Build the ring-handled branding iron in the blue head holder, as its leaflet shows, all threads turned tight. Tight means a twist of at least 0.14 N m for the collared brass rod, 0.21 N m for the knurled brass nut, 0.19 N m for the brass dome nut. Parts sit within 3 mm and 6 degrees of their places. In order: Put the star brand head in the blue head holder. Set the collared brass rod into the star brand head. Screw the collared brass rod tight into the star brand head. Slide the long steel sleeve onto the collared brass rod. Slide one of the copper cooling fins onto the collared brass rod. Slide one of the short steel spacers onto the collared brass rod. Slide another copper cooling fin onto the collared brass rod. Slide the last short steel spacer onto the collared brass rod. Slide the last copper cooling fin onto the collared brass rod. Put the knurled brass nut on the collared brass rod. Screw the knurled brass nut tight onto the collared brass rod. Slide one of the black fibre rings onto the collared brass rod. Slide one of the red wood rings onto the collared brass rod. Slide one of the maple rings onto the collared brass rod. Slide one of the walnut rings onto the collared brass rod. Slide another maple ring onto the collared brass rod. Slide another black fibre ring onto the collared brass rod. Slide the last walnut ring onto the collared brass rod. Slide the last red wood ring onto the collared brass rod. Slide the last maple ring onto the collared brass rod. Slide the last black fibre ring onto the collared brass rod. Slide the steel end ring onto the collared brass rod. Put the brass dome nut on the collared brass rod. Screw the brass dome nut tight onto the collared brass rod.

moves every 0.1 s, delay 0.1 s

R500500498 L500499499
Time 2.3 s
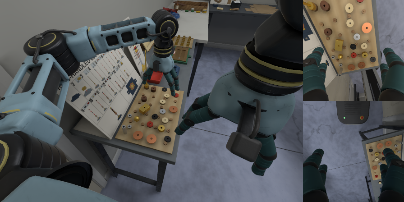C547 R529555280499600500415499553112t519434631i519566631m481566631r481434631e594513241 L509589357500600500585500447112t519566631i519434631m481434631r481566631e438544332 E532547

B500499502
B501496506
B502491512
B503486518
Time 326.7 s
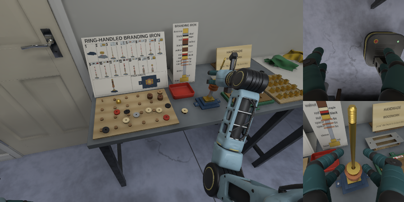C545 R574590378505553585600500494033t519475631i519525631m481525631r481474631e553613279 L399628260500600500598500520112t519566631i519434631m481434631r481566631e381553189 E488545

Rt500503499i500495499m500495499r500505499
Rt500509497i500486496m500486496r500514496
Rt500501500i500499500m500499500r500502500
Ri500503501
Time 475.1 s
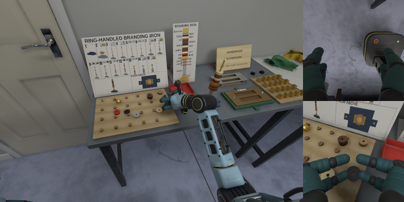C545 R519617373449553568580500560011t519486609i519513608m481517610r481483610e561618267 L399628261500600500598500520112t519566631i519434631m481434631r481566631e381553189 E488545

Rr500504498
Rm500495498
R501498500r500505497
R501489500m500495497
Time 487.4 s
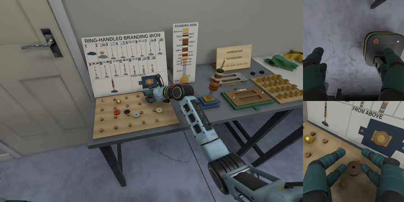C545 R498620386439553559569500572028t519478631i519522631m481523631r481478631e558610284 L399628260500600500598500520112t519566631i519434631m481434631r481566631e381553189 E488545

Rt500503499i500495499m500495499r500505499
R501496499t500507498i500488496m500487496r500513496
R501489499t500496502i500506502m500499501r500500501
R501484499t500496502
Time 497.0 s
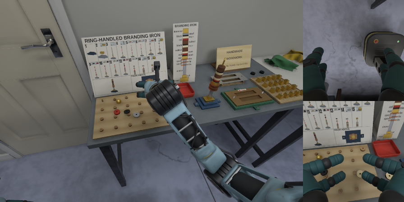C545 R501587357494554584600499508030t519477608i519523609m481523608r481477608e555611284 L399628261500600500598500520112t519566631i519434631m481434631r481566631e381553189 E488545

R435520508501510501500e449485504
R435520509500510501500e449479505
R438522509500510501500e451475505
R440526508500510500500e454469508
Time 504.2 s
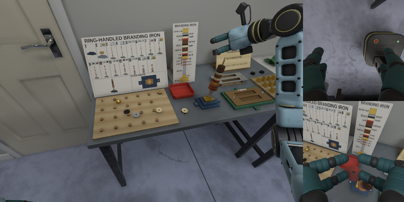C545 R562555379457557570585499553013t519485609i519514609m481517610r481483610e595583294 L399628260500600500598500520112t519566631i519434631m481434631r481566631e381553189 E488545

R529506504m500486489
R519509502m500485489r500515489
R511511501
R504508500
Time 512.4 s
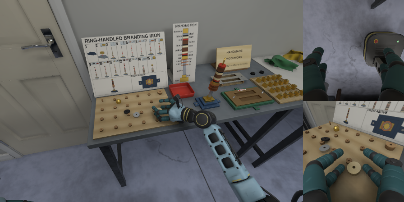C545 R510621361426534559562500578036t519474631i519526631m481527631r481474631e575618258 L399628261500600500598500520112t519566631i519434631m481434631r481566631e381553189 E488545

Rt500501500i500499500m500497500r500501500
Rt500506498i500491497m500490497r500509497
Rt500512496i500483494m500481494r500518494
R500500500500499500500t500515494i500478491m500476491r500523491
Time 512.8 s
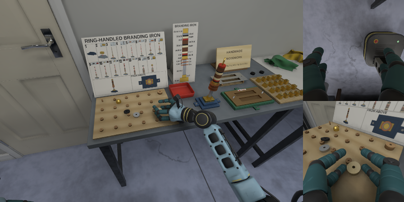C545 R510621361427534559562500578025t519479631i519521631m481524631r481478631e575618258 L399628261500600500598500520112t519566631i519434631m481434631r481566631e381553189 E488545

R500494499t500509497i500486495m500480493r500518493
R500487499t500491504i500512505m500498501r500498502
R501482499500500500500
R501482499m500497500r500498501
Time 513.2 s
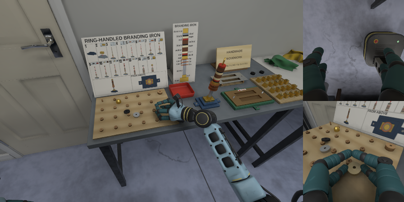C545 R510620361426534558562500579001t519489628i519506626m481522631r481481630e575618259 L399628261500600500598500520112t519566631i519434631m481434631r481566631e381553189 E488545

R501488499
R501494500t500499500
Rm500497499
Rr500502500
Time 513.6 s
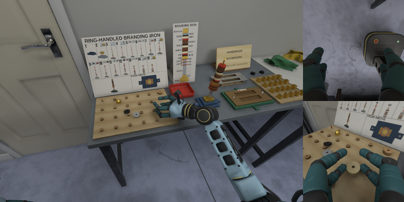C545 R510615361426534558562500579023t519480631i519519631m481521631r481477632e576618260 L399628261500600500598500520112t519566631i519434631m481434631r481566631e381553189 E488545

R501499499m500497499r500503499
hold
R501497499m500497500r500504499
R501486499r500504499
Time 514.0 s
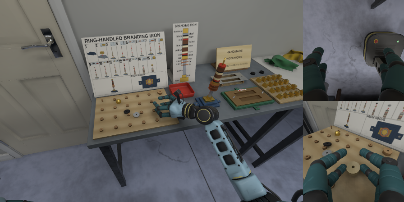C545 R510615361426534558562500579024t519480631i519520631m481521631r481478632e576618260 L399628261500600500598500520112t519566631i519434631m481434631r481566631e381553189 E488545

R502473500
R508457501500501500500m500496499r500505499
R517447504500503500500
R529445506500506500500
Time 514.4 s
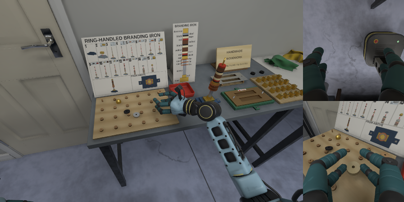C545 R510607361426534558562500578024t519480631i519520631m481521632r481478631e576617263 L399628261500600500598500520112t519566631i519434631m481434631r481566631e381553189 E488545

R539448509500508500500
R545450510500509500500m500495498r500505498
R548452511500510500500
R548452511500510500500
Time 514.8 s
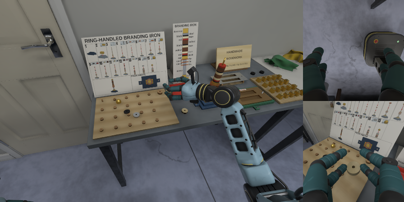C545 R522590364431535564568500573024t519480631i519520631m481521632r481479631e580613269 L399628261500600500598500520112t519566631i519434631m481434631r481566631e381553189 E488545

R548452511500510500500r500505499
R548452511500510500500
R548452511500510501500m500494498
R548452511500510500500r500506499
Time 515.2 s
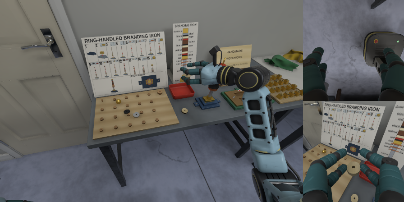C545 R538573368439535571576500565024t519480631i519520631m481521631r481479631e586607276 L399628261500600500598500520112t519566631i519434631m481434631r481566631e381553189 E488545

R548453511500510500500
R548460511500509500500
R547469511501507500500
R544482510501505500500
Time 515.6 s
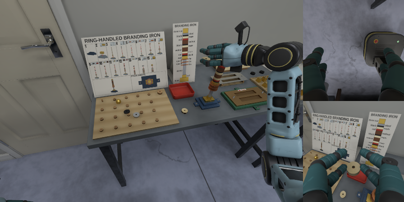C545 R553559371446535577582501557024t519480631i519520631m481521631r481479631e592599284 L399628260500600500598500520112t519566631i519434631m481434631r481566631e381553189 E488545

R540492509r500507498
R535500508
R529505507m500494498
R520510504m500493498
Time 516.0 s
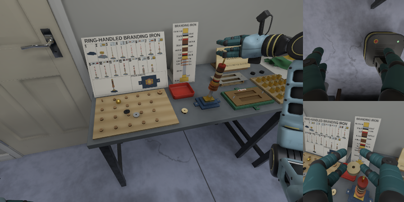C545 R569554375450535580585501553024t519480631i519520631m481521631r481479631e595595285 L399628260500600500598500520112t519566631i519434631m481434631r481566631e381553189 E488545

R511512502500500500500
R504509500
Rr500507498
hold
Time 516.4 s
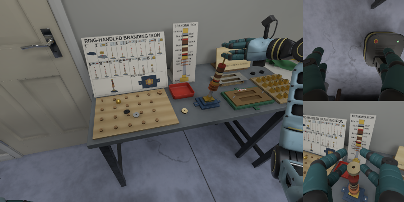C545 R574557377450534580585501553024t519480631i519520631m481521631r481479631e595596283 L399628260500600500598500520112t519566631i519434631m481434631r481566631e381553189 E488545

hold
Rm500492499
hold
hold
R500501499m500492498
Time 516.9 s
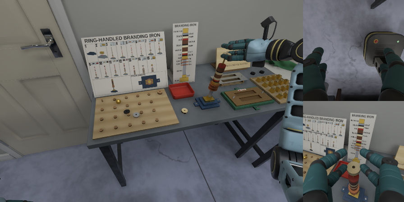C545 R574557377450535580585501553024t519480631i519520631m481521631r481479631e595596283 L399628260500600500598500520112t519566631i519434631m481434631r481566631e381553189 E488545

R499503499
R499505499m500492497r500508498
R499506499
hold
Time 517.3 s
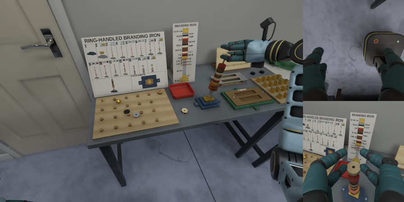C545 R574558377450535580585501553024t519480631i519520631m481521632r481479631e595596283 L399628260500600500598500520112t519566631i519434631m481434631r481566631e381553189 E488545

hold
Rm500491497
hold
hold
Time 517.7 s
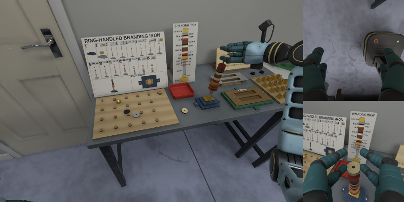C545 R573560377450535580585501553024t519480631i519520631m481521631r481479631e595597282 L399628260500600500598500520112t519566631i519434631m481434631r481566631e381553189 E488545

R501508499
R501515499
R500520499
R500519499
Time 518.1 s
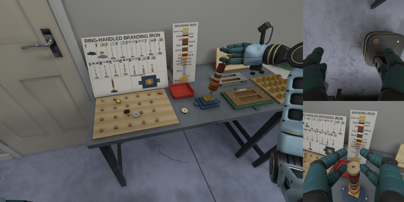C545 R574562377450535580585501553024t519480631i519520631m481520631r481479631e594598281 L399628260500600500598500520112t519566631i519434631m481434631r481566631e381553189 E488545

R500512499
R500506499r500509498
hold
hold
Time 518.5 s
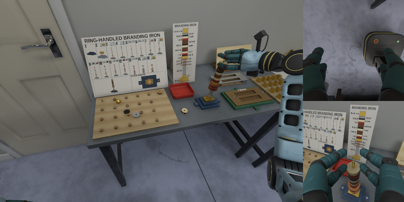C545 R574567377450534580585501553024t519480631i519520631m481520631r481479631e593601279 L399628260500600500598500520112t519566631i519434631m481434631r481566631e381553189 E488545

hold
hold
Rt500496500i500505500m500495498r500505498
Rt500492500i500509500m500501498r500499498
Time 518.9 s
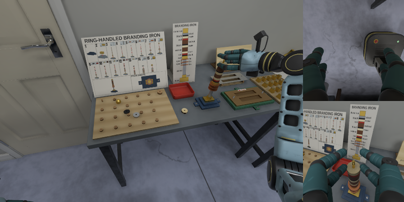C545 R574567377450535580585501553024t519480631i519520631m481521631r481479631e593601279 L399628261500600500598500520112t519566631i519434631m481434631r481566631e381553189 E488545

Rm500502498r500498498
Rm500503499r500497499
Rt500498500m500504500r500496500
Rm500505501r500495501
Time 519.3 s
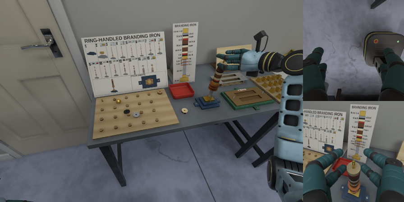C545 R574567377450535580585501553039t519472631i519528631m481523630r481477630e593601279 L399628260500600500598500520112t519566631i519434631m481434631r481566631e381553189 E488545

Rr500495501
Rm500503501
hold
hold
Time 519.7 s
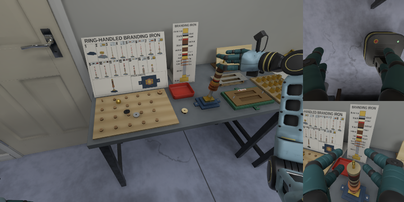C545 R574567377450535580585501553041t519472631i519529631m481528631r481472631e593601279 L399628260500600500598500520112t519566631i519434631m481434631r481566631e381553189 E488545

R506498490t500503499i500496499m500497500r500503500
R511497480t500506499i500491498m500492499r500509499
R510498470t500502500i500497500m500497500r500503500
R502499465t500499500i500502500m500502500r500498500
R481503468499501500500i500504501m500504501
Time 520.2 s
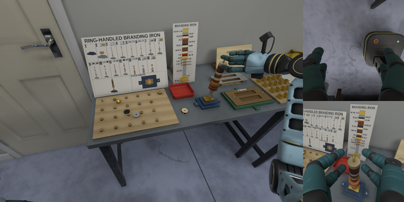C545 R576566372451534580585501552031t519476631i519523630m481523630r481477630e594602276 L399628260500600500598500520112t519566631i519434631m481434631r481566631e381553189 E488545

R460508474t500498500
R445511479498501499500
R439512481498501499500
R438512482
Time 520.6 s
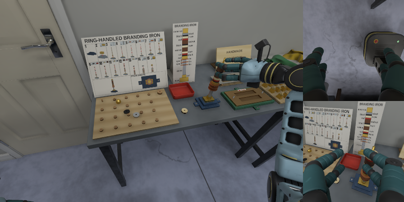C545 R566569363452536580586501551038t519473631i519527631m481527631r481473631e591608270 L399628261500600500598500520112t519566631i519434631m481434631r481566631e381553189 E488545

R438513482499501500500
R438514484499501500500
R438514486
R438516489499501499500
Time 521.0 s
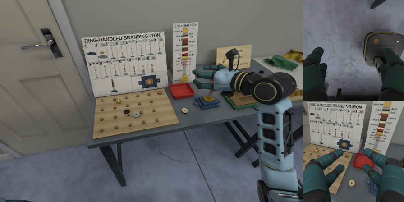C545 R544574357454537581587501549038t519473631i519527631m481527631r481473631e585612267 L399628261500600500598500520112t519566631i519434631m481434631r481566631e381553189 E488545

R438516492
R438517496499501499500
R438518499
R438520502499500500500
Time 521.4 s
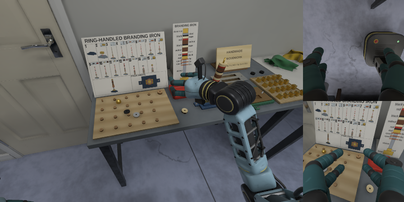C545 R523579355456539581588500548038t519473631i519527631m481527631r481473631e577615269 L399628261500600500598500520112t519566631i519434631m481434631r481566631e381553189 E488545

R438521505499500500500
R439521507499501499500
R440522508499501499500
R440522509499501499500e462498508
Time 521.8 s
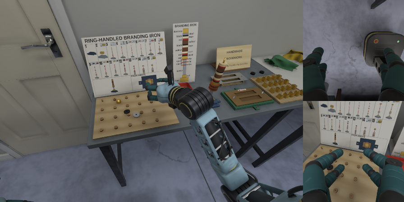C545 R505586357457540581588500547038t519473631i519527631m481527631r481473631e564616272 L399628261500600500598500520112t519566631i519434631m481434631r481566631e381553189 E488545

R440523509e463496508
R443526509499501500500e465495505
R449532508499501499500
R460539506
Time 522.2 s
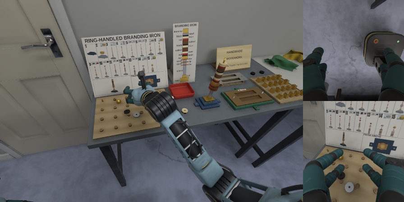C545 R484594360459542581589500545038t519473631i519527631m481527631r481473631e551615275 L399628261500600500598500520112t519566631i519434631m481434631r481566631e381553189 E488545

R473545504499500500500
R486542502
R495535500
R499522500
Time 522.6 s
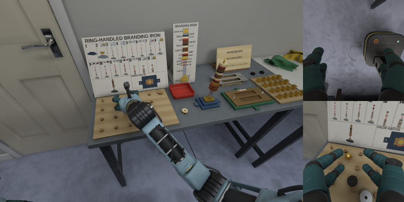C545 R470608362460543581590500544038t519473631i519527631m481527631r481473631e545616272 L399628260500600500598500520112t519566631i519434631m481434631r481566631e381553189 E488545

hold
hold
hold
hold
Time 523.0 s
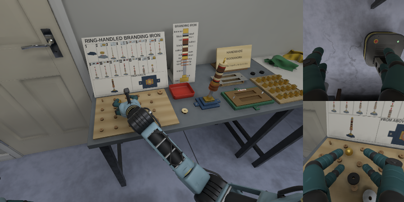C545 R470614363460543581589500545038t519473631i519527631m481527631r481473631e545616270 L399628261500600500598500520112t519566631i519434631m481434631r481566631e381553189 E488545

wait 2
R503507496501500500500
R504515492e509505492
R504520491
R504519492501500500500
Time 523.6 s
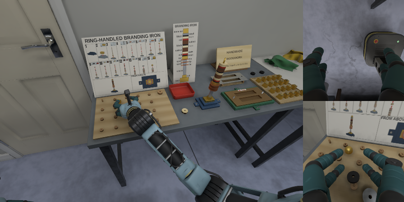C545 R470616362460543581589500545038t519473631i519527631m481527631r481473631e547617269 L399628261500600500598500520112t519566631i519434631m481434631r481566631e381553189 E488545

R503513495
hold
R501502499
hold
